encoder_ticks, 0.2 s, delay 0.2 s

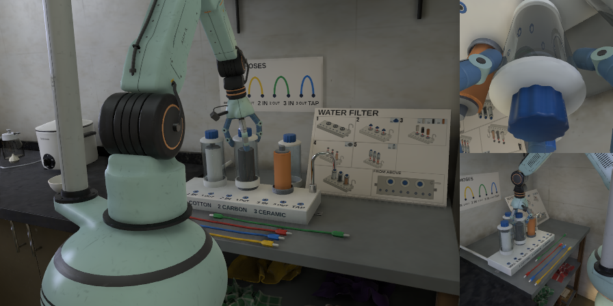R joints -27 30 100 -11 40 -13, 486 226 197, 14 -3 -99, 67 74 8, 72, tips 0 -43 146, 39 23 146, -39 23 146. Torso joints 318. Base. Camera -372 -605 495, 66 70 -27, 71 -70 -6
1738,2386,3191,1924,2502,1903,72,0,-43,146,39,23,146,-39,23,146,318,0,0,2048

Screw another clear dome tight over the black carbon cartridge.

1726,2407,3154,1898,2560,2254,58,0,-14,137,0,1,129,-1,2,130,318,0,0,2048
